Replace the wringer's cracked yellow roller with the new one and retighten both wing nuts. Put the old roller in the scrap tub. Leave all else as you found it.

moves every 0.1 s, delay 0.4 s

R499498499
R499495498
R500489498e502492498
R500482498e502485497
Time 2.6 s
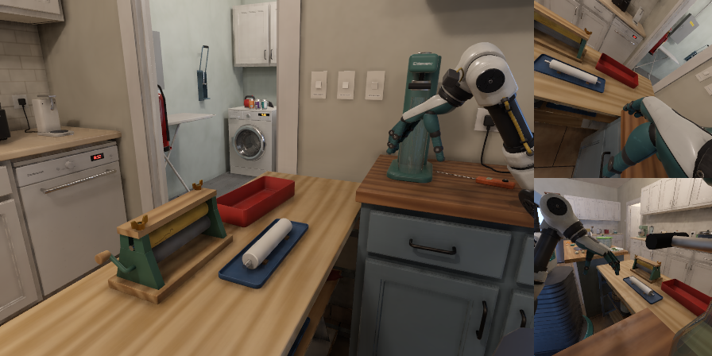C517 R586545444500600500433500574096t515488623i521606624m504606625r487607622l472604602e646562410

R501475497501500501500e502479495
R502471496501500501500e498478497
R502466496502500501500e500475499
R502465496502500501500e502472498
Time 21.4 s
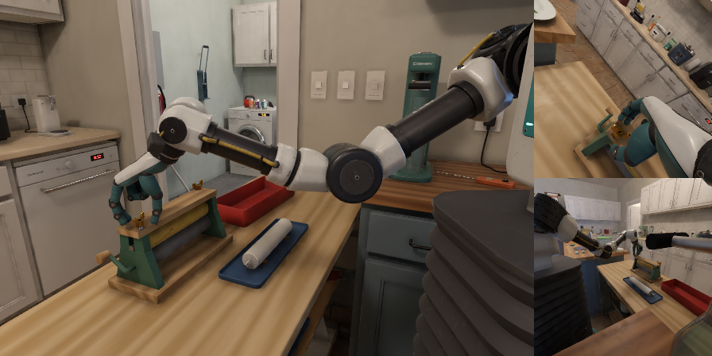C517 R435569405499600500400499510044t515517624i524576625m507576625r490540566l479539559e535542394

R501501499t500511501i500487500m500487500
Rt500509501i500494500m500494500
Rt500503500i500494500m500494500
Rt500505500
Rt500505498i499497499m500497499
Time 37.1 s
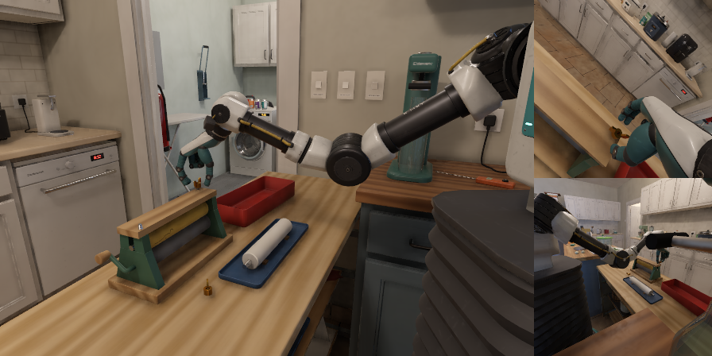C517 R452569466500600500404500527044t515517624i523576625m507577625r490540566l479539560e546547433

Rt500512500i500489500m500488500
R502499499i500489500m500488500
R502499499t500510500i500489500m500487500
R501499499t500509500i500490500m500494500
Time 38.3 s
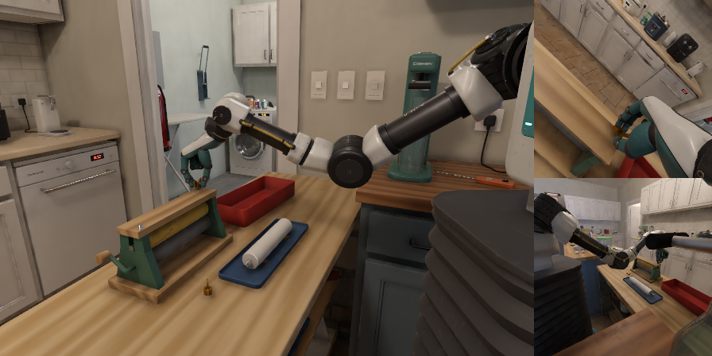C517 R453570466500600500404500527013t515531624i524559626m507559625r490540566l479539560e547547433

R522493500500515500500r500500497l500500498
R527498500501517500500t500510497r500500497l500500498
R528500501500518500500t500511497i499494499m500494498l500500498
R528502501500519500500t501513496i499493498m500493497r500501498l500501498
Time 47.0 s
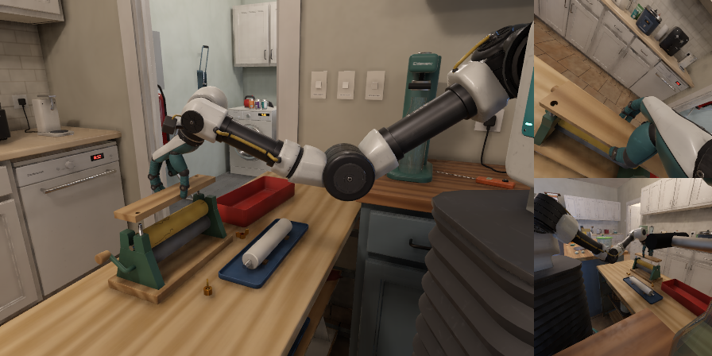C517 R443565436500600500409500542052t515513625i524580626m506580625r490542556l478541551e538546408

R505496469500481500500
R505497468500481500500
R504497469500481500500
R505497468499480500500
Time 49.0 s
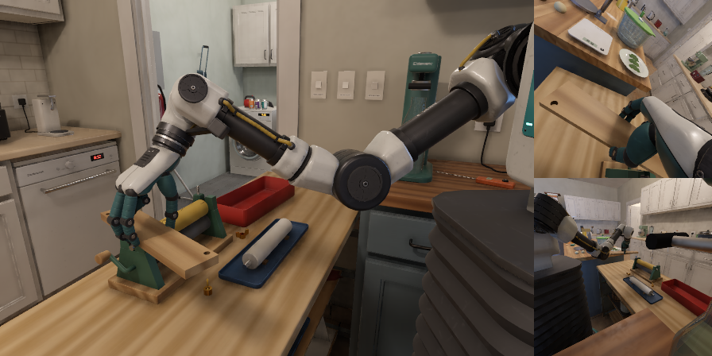C517 R450563379500600500431500427052t515513625i524580626m506580625r490543556l478542551e537544389

R502548490500494500500t503543486
R502554497
R502552499
R501547499
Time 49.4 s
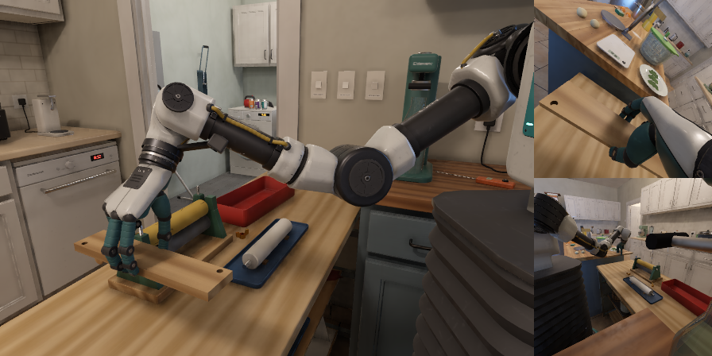C517 R451568367500600500452501412052t515513625i524580626m506580625r490543556l478542551e536540385

R501541499
R501531499
R501524500
R501516500
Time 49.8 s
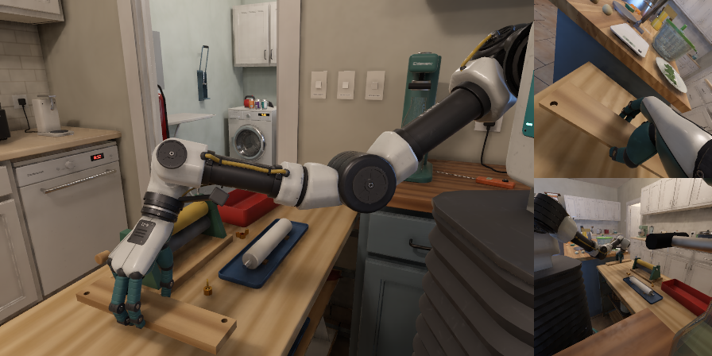C517 R452589365501600500457501410052t515513624i524580626m506580625r490543556l478542551e538543385

R502512500
R501505499
hold
R501498499
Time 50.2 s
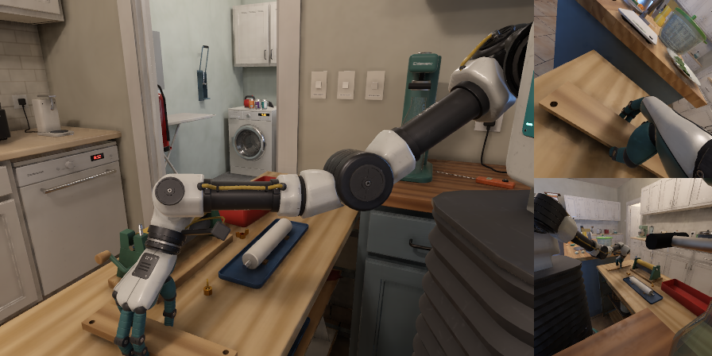C517 R452605365501600500457501410052t515513624i524580626m506580625r490543556l478542551e537543387

hold
hold
Rt501523496i499488499m500488498
R501497499t499500500i500499500m500499500
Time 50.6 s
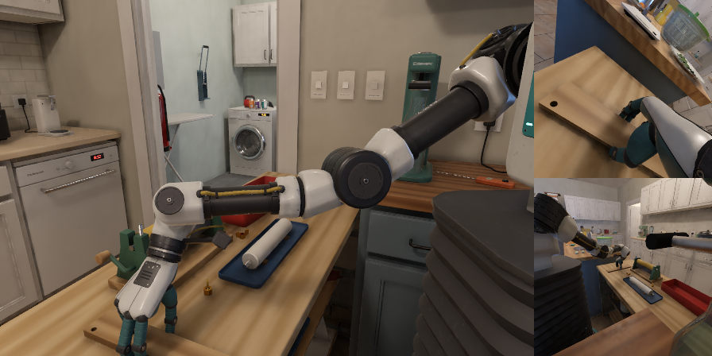C517 R452608365501600500457501410052t515513624i524580626m506580625r490543556l478542551e536542387

Rt500498500i500502500m500502500
Rt500497500i500504500m500504500
Rt501490499i500510499m500510499r500499502l500499501
Rt501486499i500513500m500513500r500497503l501498505
Rt500492500i500507500m500507500r500499505l500499503
Rt500499500r500499503l501499505
R501493499t500507501i500492500m500495500r500499507l501499505
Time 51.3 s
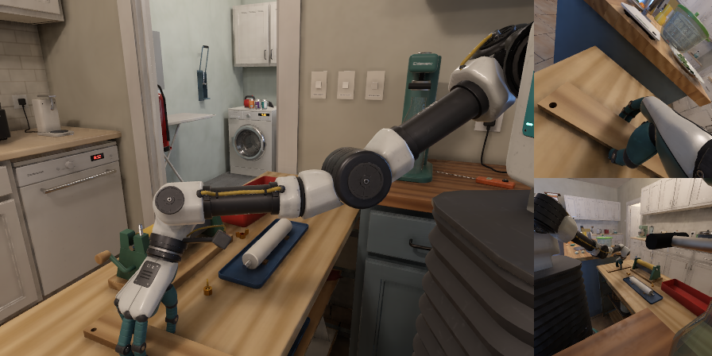C517 R452608365500600500457500410057t514510625i524581626m506582626r490543556l478542551e536542387

R501484500i500496500
R501474505500503500500t500506500i500496500m500495500
R500468514500510500500i500497500m500495500
R499466523500515500500t500503500
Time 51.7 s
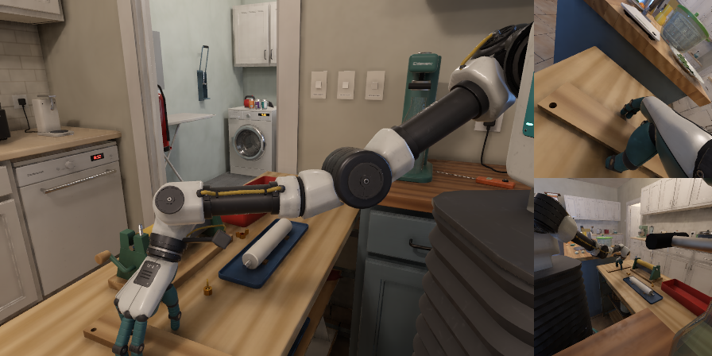C517 R452608365500600500457500410079t515499624i524593626m506593626r490541561l478540555e536542387

R498465528500518500500t500503500i500499500
R497465530500519500500t500511500i500495500m500495499r500501498l500500498
R497466529500519500500t500503500i500499500m500498500r500501500l500499500
R497466529500519500500t500498500m500501500l500500501
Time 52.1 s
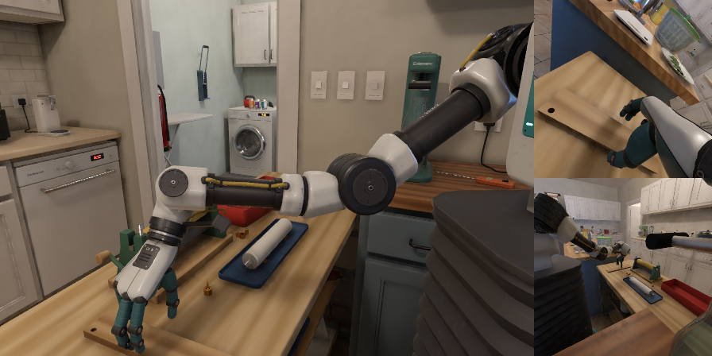C517 R451599367500600500452500412065t515507624i524586626m506587626r490540566l479539560e539546387

R497465528500519500500r500500501
R497466529500519499500
R497466529500519500500
R498469529501519500500
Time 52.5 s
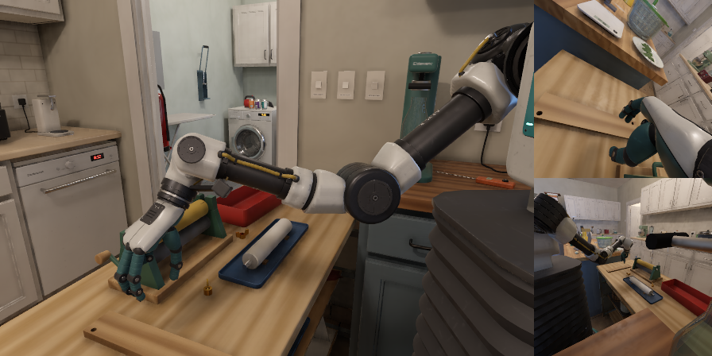C517 R450586379500600500431500428053t515514625i524582626m506582625r490540565l479539559e542550390

R498474529501519500500
R497481529500519500500
R497488529500519500500
R497495529501519500500
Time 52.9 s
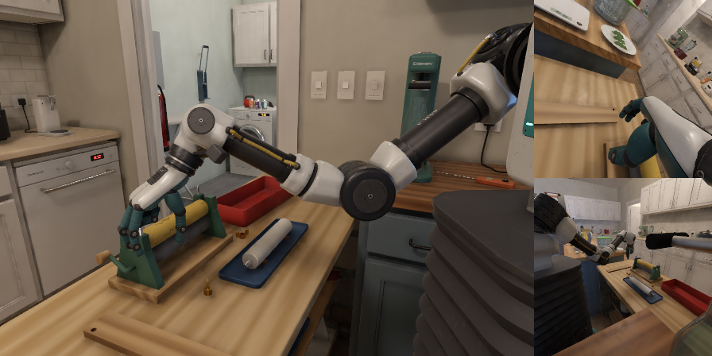C517 R449572391500600499414500449060t515509625i524584626m506584625r490541566l478539560e541550394

R498501528501519500500
R498505529500519500500
R497507529500519500500
R497507529501519500500
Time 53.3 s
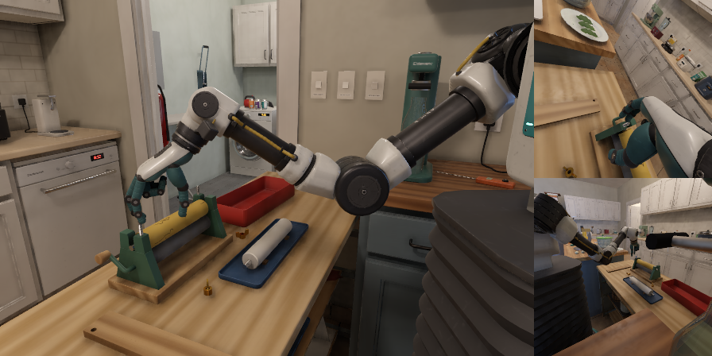C517 R447565402500600499405500470060t515509625i524584626m506584625r490541566l478539560e540549398

R497506529501519500500
R498506529500519500500
R498506529500520500500
R498509527501518501500
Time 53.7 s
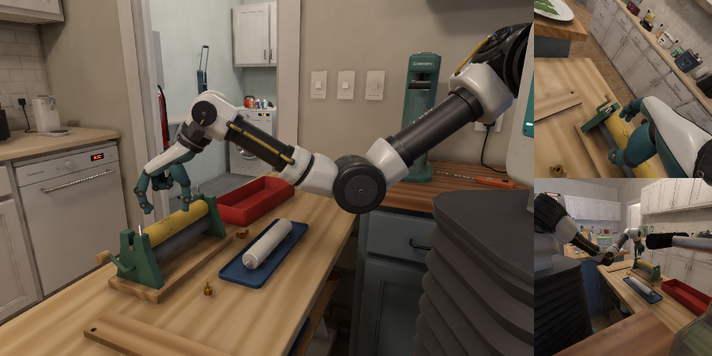C517 R446566414500600499400500497060t515509625i524584626m506584625r490541566l478539560e541550402

R498514523501516501500
R499522517501512500500
R500526508
R501525501
